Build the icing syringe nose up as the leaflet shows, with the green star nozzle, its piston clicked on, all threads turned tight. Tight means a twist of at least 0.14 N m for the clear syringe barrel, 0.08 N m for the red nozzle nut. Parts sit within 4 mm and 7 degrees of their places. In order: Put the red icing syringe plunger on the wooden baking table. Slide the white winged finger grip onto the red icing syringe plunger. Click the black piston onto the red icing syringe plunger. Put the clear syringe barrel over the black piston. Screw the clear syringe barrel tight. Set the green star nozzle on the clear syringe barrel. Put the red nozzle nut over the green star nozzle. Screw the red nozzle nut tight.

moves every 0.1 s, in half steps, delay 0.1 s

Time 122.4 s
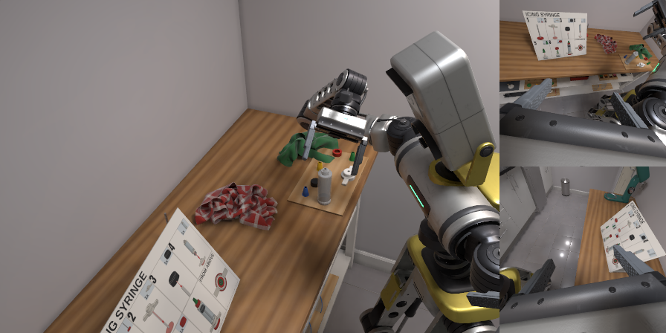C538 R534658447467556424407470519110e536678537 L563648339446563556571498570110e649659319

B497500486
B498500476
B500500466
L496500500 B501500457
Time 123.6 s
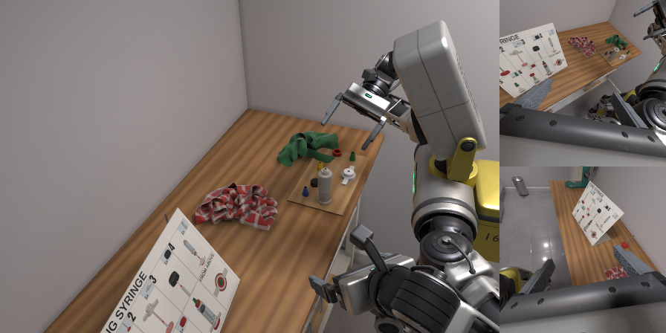C538 R550657481435556448426469560110e593678560 L526648371478562575596499529110e592659314

B500500422
B500500424
B500500427
B500500432
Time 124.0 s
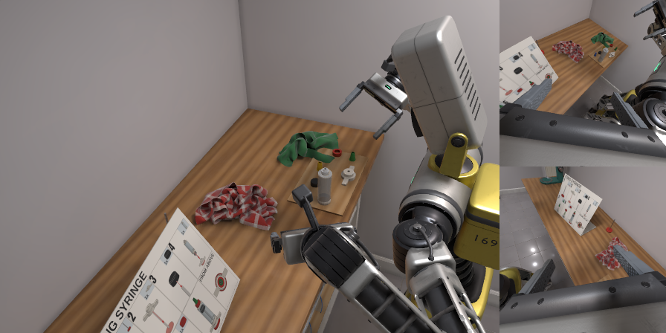C538 R564657495424556467444469577110e622678561 L512648396498562578600499504110e564659322

B500500438
B500500445
B500500453
L502500499 B500500461
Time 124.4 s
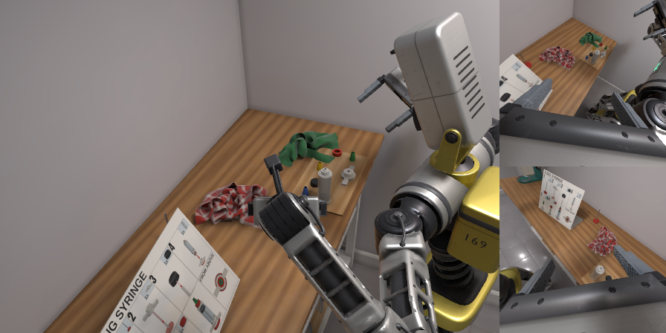C538 R574657501420556478456469584110e644678557 L508648411509563577599499489110e546659332

L501500497 B500500470
B500500480
B500500490
R497500499
